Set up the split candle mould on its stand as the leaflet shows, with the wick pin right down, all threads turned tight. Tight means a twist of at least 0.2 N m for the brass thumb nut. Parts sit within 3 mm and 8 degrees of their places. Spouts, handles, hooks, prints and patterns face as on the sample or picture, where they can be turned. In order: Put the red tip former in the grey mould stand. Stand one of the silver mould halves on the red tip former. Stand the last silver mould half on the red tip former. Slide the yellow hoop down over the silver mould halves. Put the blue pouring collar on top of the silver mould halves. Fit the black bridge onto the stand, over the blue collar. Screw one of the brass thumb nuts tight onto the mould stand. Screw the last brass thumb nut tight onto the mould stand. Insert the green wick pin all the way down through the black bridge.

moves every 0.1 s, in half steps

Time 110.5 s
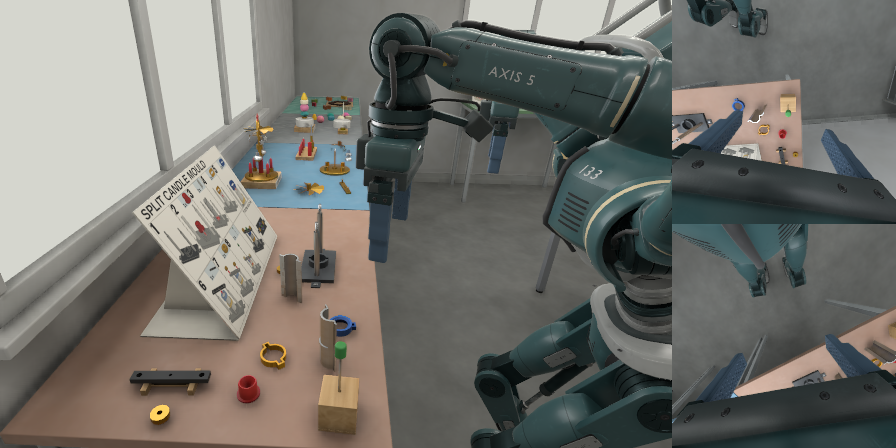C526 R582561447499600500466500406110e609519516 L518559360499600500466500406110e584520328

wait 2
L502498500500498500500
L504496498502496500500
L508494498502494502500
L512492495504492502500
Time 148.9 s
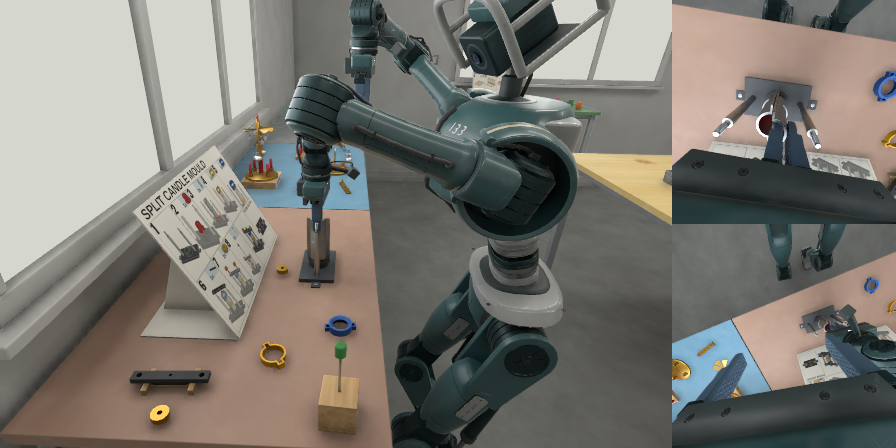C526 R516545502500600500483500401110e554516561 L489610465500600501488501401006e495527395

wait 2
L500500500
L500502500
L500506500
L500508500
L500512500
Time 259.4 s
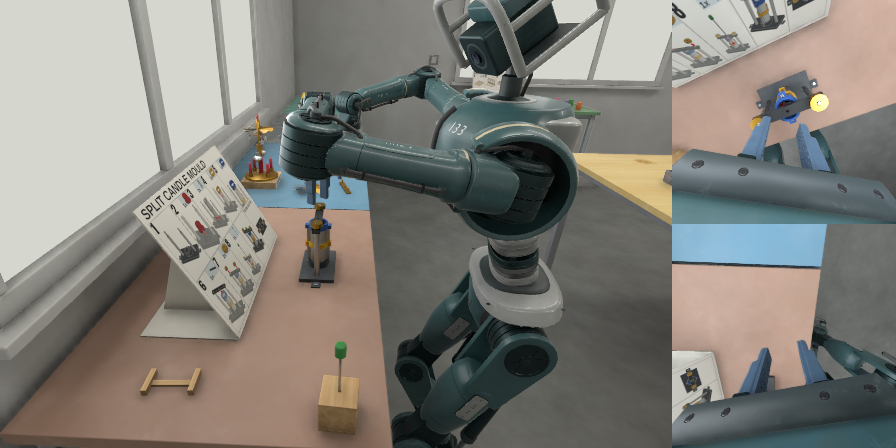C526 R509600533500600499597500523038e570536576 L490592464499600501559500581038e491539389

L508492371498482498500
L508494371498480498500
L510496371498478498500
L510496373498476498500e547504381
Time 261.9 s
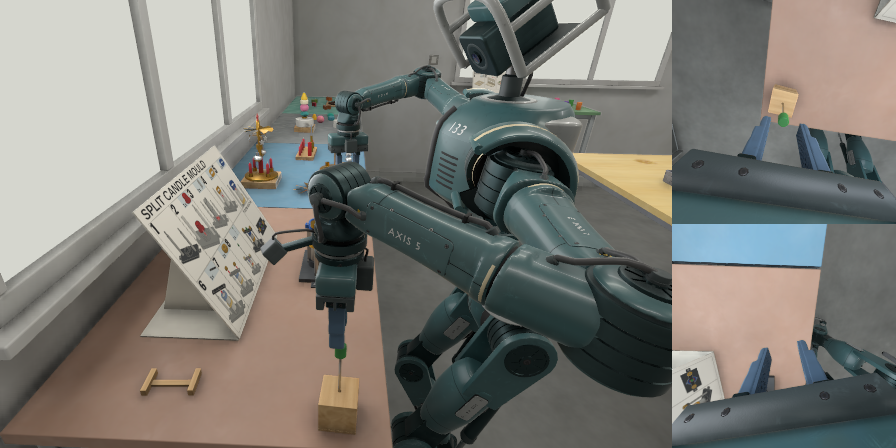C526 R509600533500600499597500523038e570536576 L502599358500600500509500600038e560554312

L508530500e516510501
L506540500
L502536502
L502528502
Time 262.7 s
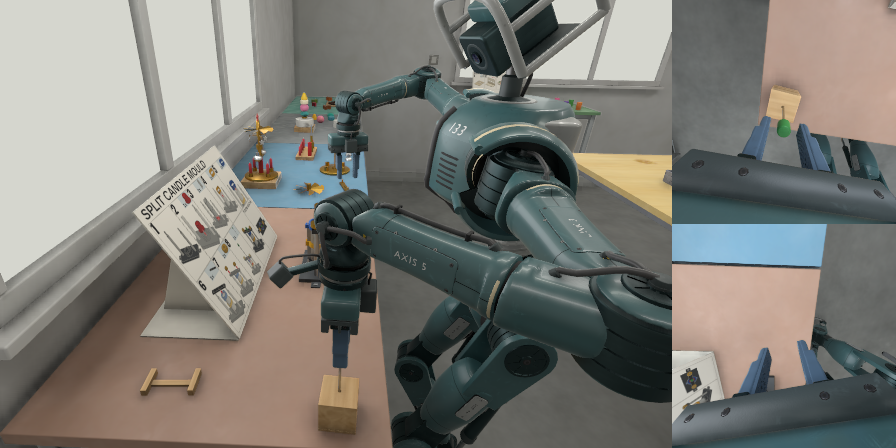C526 R509600533500600499597500523038e570536576 L503607358500600500509500600037e562555312

hold
hold
hold
hold
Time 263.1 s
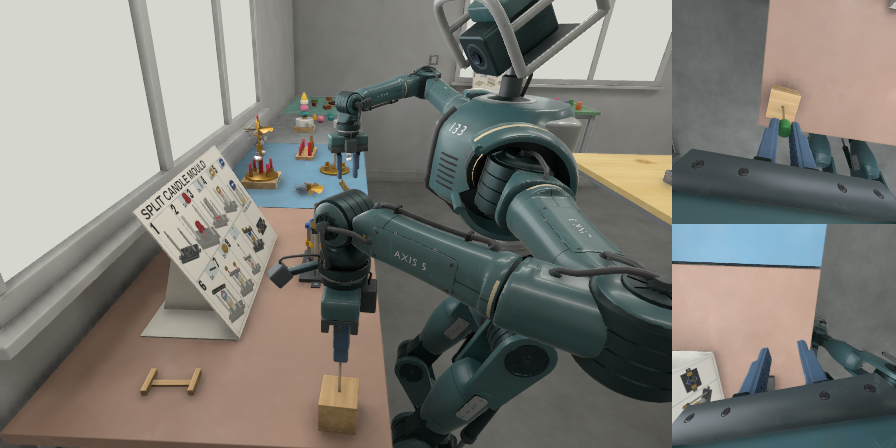C526 R509600533500600499597500523038e570536576 L503607358500600500509501600016e562555312

hold
L500498500
L500490500500500500504
L500476500
L500454500
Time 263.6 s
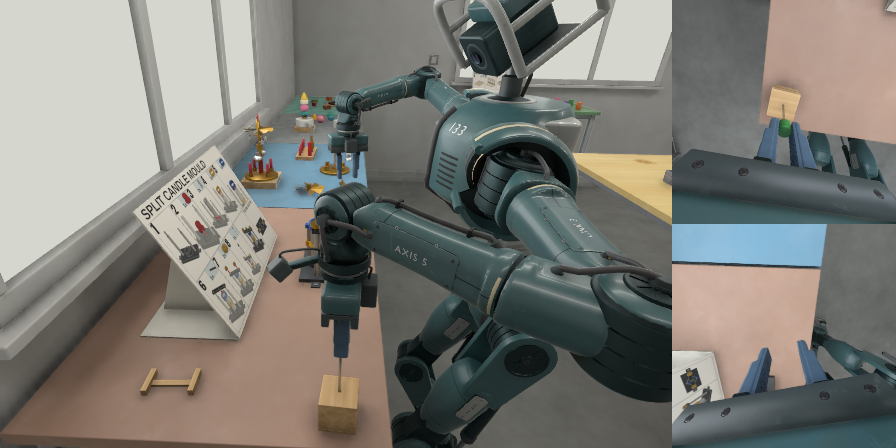C526 R509600533500600499597500523038e570536576 L503604358499600500509500600016e562555312

L498436500
L498426500
L500428500
L500444500
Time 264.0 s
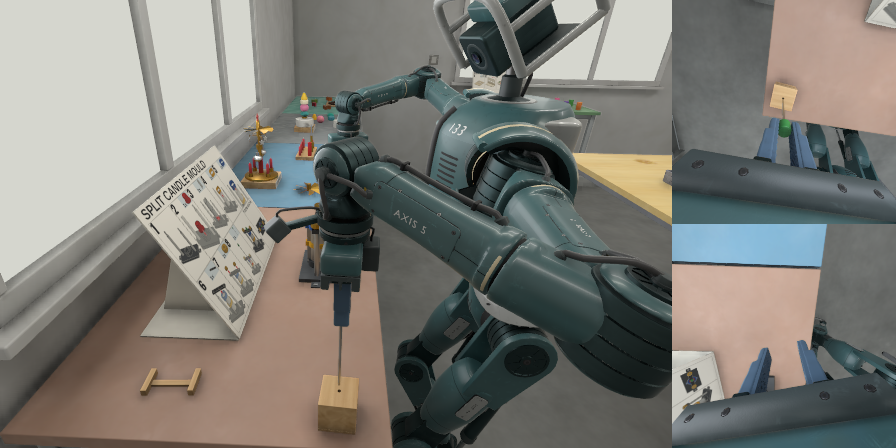C526 R509600533500600499597500523038e570536576 L503589358499600500509500600016e560554312

L500464500
L500484500
hold
hold
L500490502
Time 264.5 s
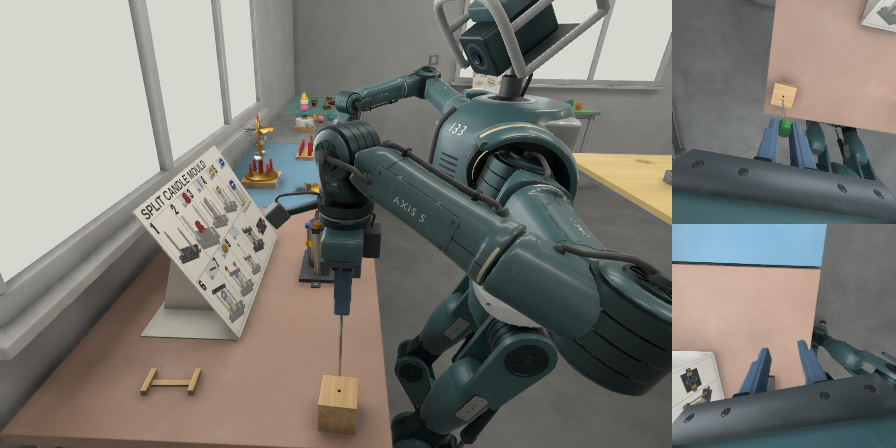C526 R509600533500600499597500523038e570536576 L503586358500600500509500600016e558553312

L498480506
L495466524
L493462549
L489466581
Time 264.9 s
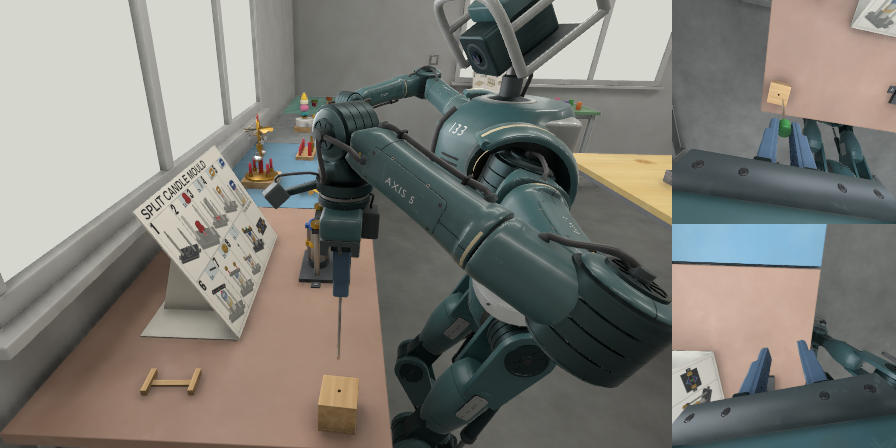C526 R509600533500600499597500523038e570536576 L503580363499600500509500600016e552551313

L486474605
L485482619e392454543
L483486623502500500500
L484486625
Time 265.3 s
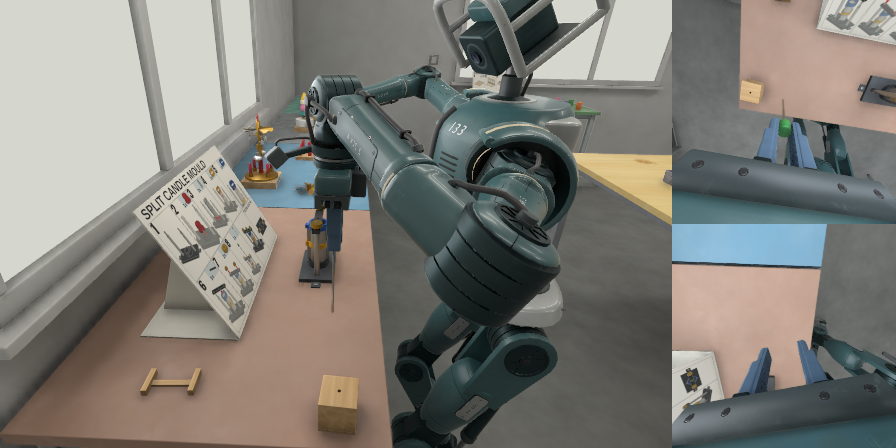C526 R509600533500600499597500523038e570535576 L500575387500600499509501600016e530543322

L484488625504500500500
L484486625
L483484623e418458595
L483482623e428456603
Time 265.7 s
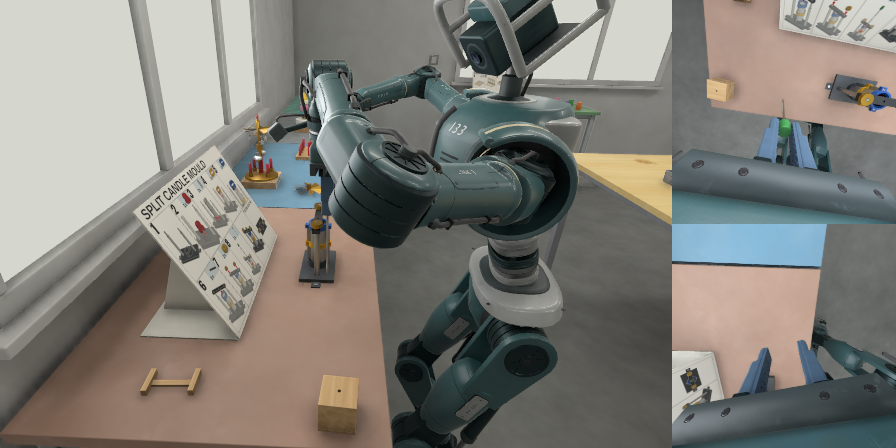C526 R509600533500600500597500523038e570536576 L497573413500600501509499600016e510535340

L483478623502500500500e438462606
L483476623504500500500e447468611
L481476623e459470613
L481474623e469470616
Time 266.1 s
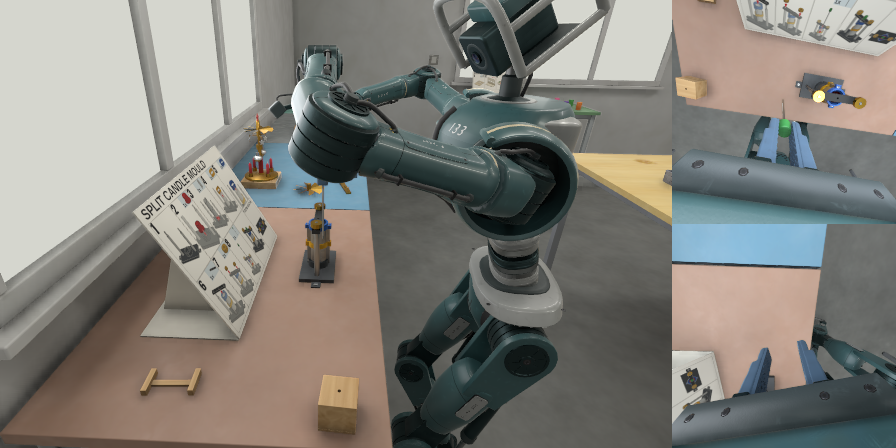C526 R509600533500600500597500523038e570536576 L494568438501600502509498600016e499527364

L483474621e477476618
L485478613e487482609
L484488603e496486598
L487508577
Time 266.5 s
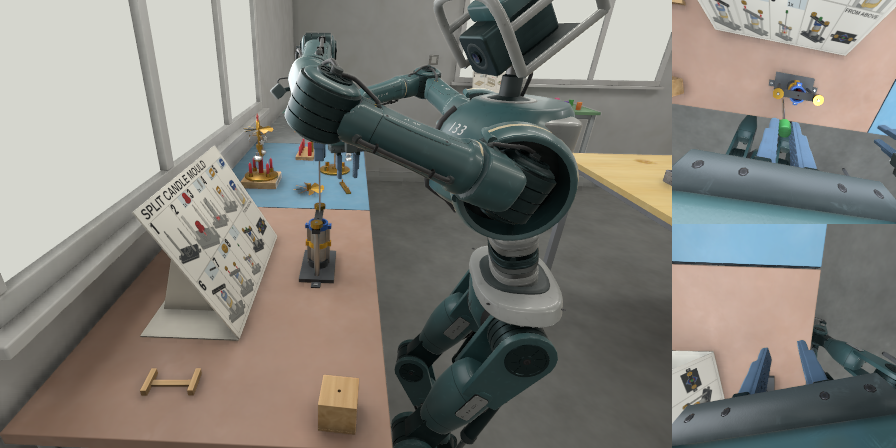C526 R509600534500600499597500523038e570536576 L491564462501600502509498600016e496523388

L491524549502500502500
L493528522
L496524506
L498514500
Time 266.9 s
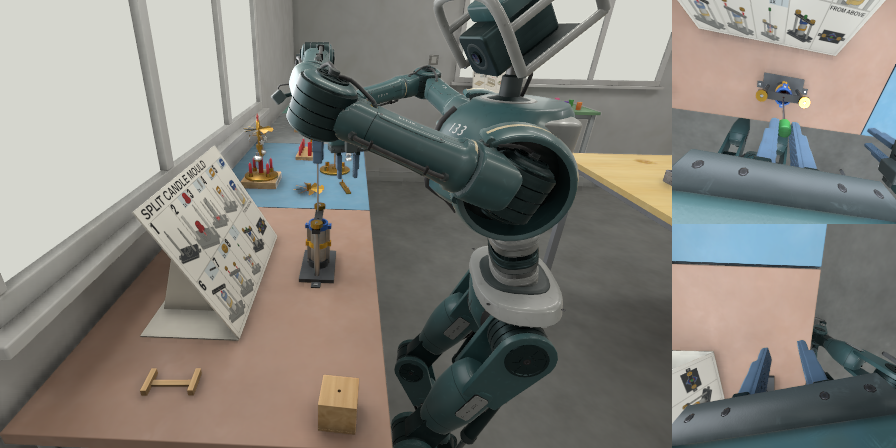C526 R509600533500600499597500523038e570536576 L490568469500600503509497600016e495525394

hold
hold
L500506500
L500510502500500498500
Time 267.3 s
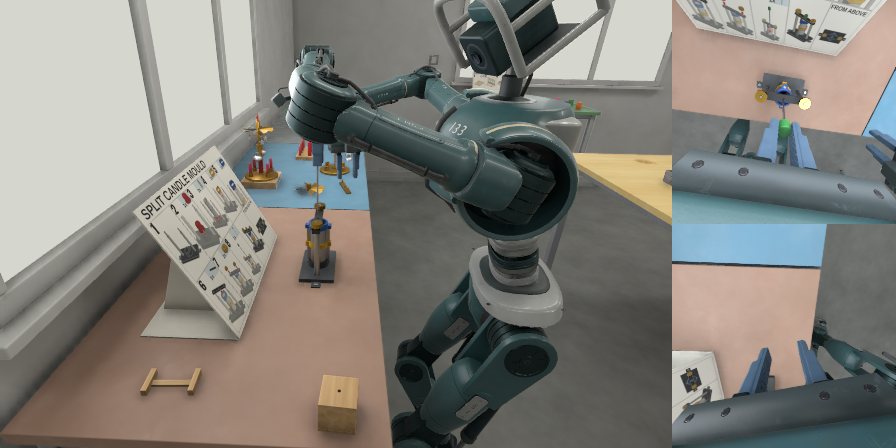C526 R509600533500600499597500523038e570536576 L490570469500600503509497600016e495525393

L500512502
L500510502
hold
hold
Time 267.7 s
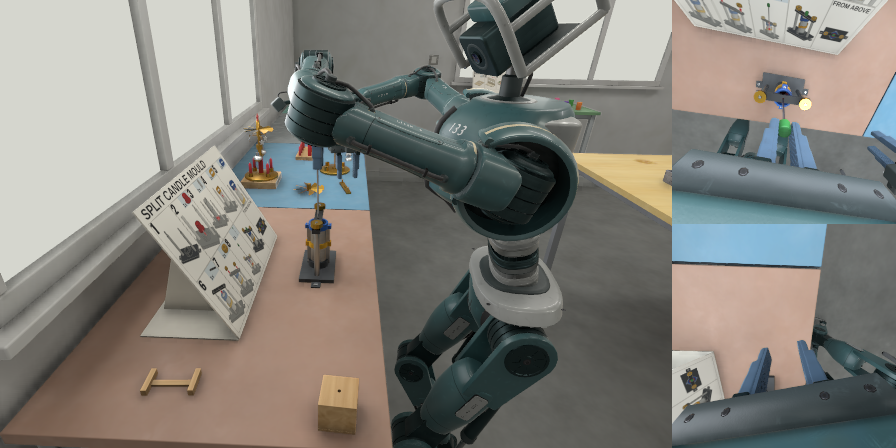C526 R509600533500600499597500523038e570536576 L490572469501600503509497600016e494527394

hold
L500500500
L498502500
L498504500
L500508500
L500510500
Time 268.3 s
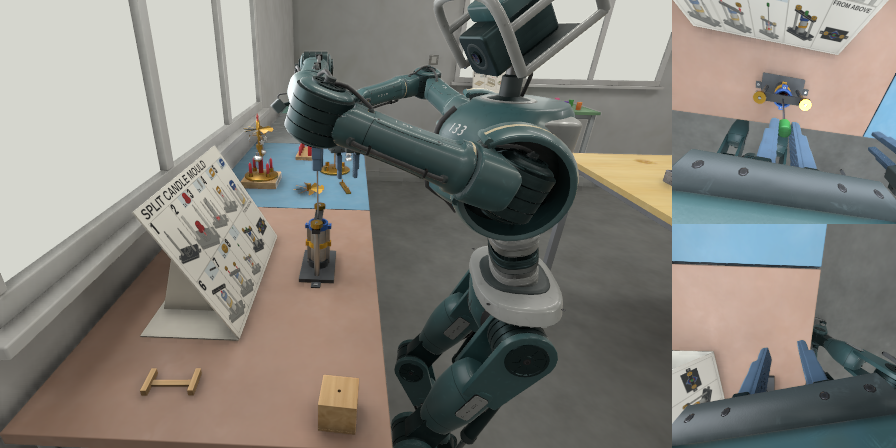C526 R509600533500600499597500523038e570536576 L490573469501600503509497600016e494527394

L500510500
L500510500
L500510500
L500508500
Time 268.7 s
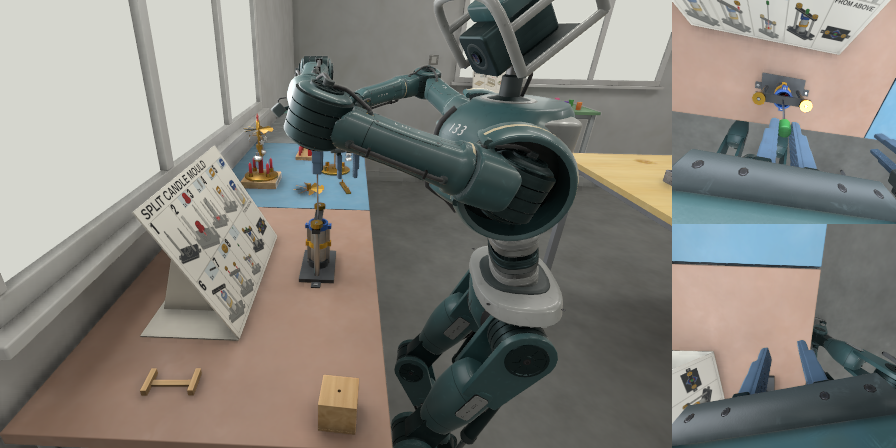C526 R509600533500600499597500523038e570536576 L490575469501600503509497600016e494528394

hold
hold
hold
L500508500
L500520500
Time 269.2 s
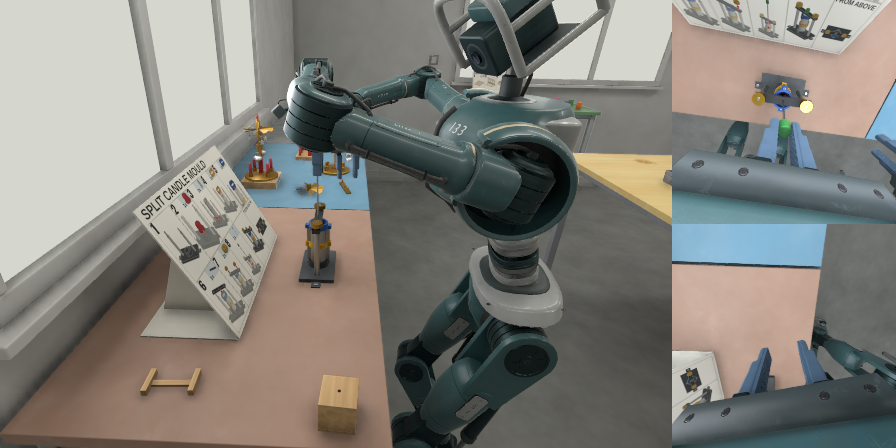C526 R509600533500600499597500523038e570536576 L490576469501600503509497600016e494529394

L500538500
L500552500e494520496
L502562500e494524496
L502564500e494526496
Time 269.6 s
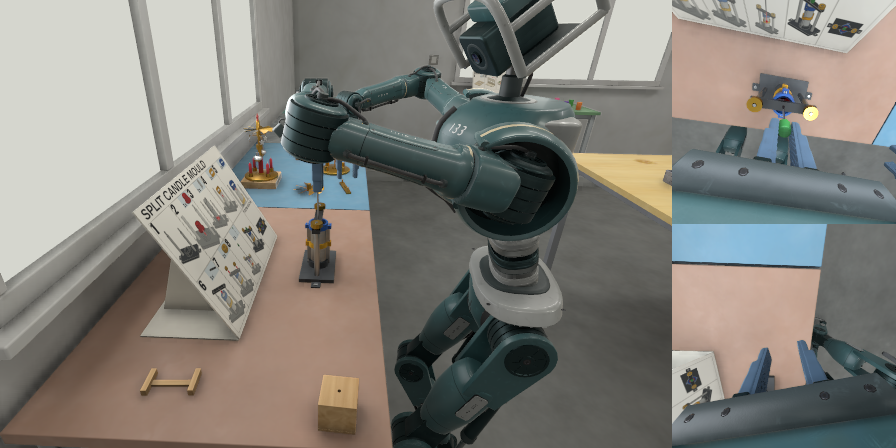C526 R509600533500600499597500523038e570536576 L490587470501600503509497600016e492533393

L500564502
L500560502
L500552500
L500544500
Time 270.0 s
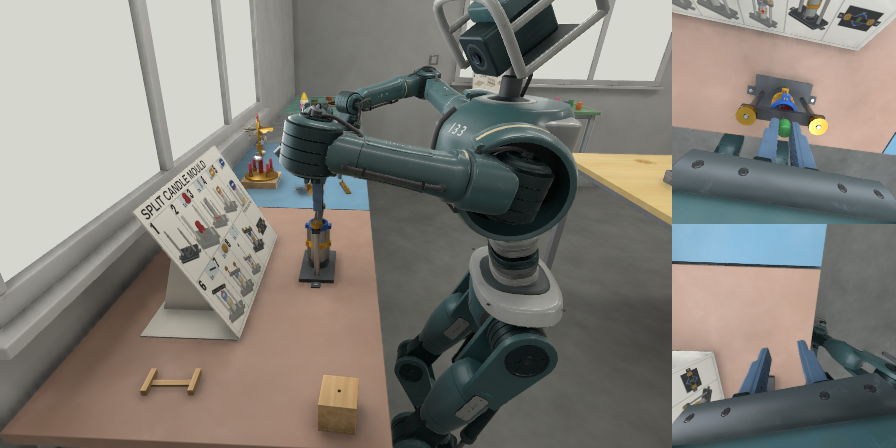C526 R509600533500600499597500523038e570536576 L490599470501600503509497600016e491539393

L502534500
L502526500
L500520500
L500516502
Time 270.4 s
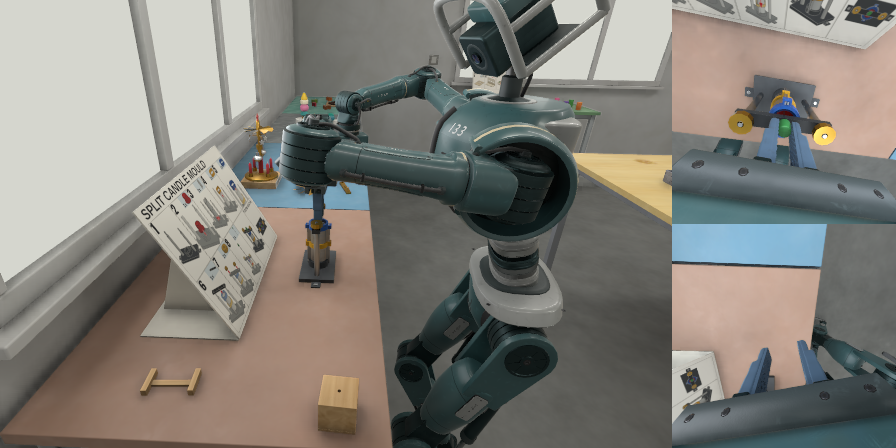C526 R509600533500600499597500523038e570536576 L490604470501600503509497600016e491543393

hold
hold
hold
L500508500502500498513
hold
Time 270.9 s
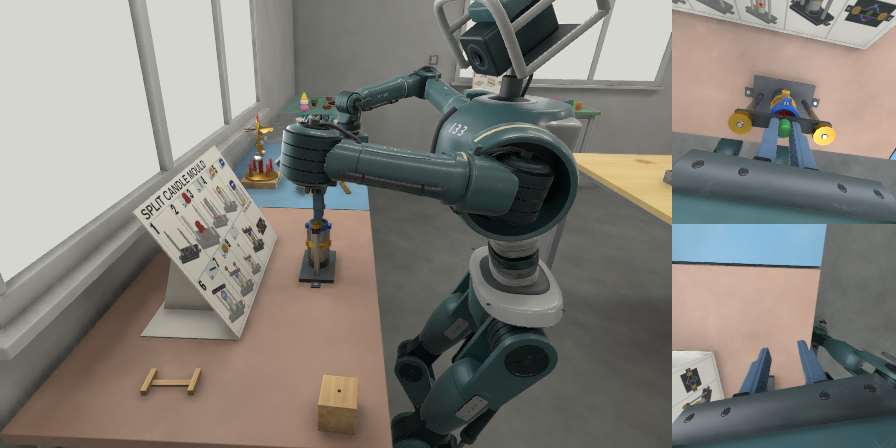C526 R509600533500600499597500523038e570536576 L490604470501600503509497600020e491543394

hold
hold
L498500496
L500492496
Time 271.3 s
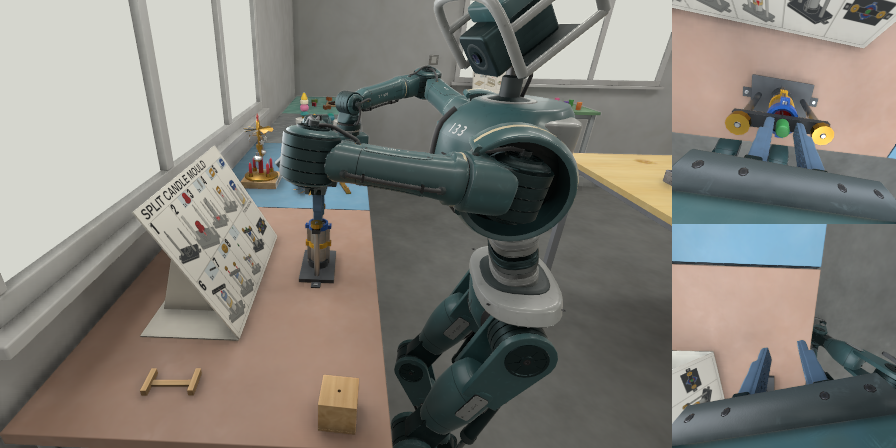C526 R509600534500600499597500523038e570536576 L490604470501600503509497600029e491543394

L500474496e502482500
L500450498e504470500
L503434488500500500540e505464490
L508430469500500500540e508460467
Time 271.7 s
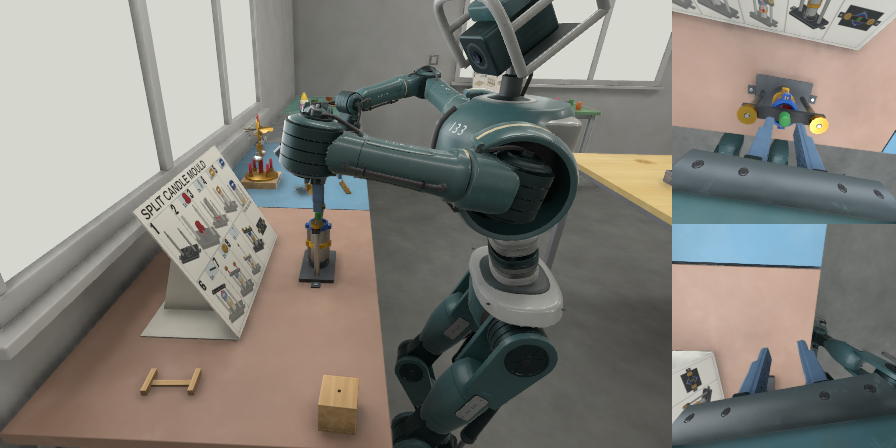C526 R509600534500600499597500523038e570536576 L490596469501600503509497600029e491538392

L513432449500500500540e509464449
L518444435500500500540
L522458429500500500533
L520472433
